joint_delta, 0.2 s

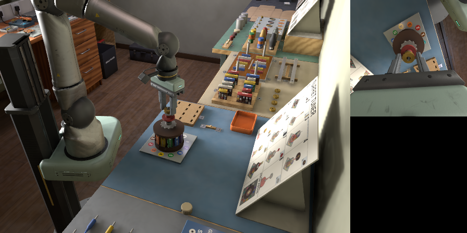R joints 24 -9 17 124 3 65 124, 363 -28 161, 0 0 -100, -73 68 0, 37. Torso joints 370. Base. Camera 433 -862 703, -5 82 -57, 100 5 -1

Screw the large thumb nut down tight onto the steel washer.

R468502471499495501220500 B500500500
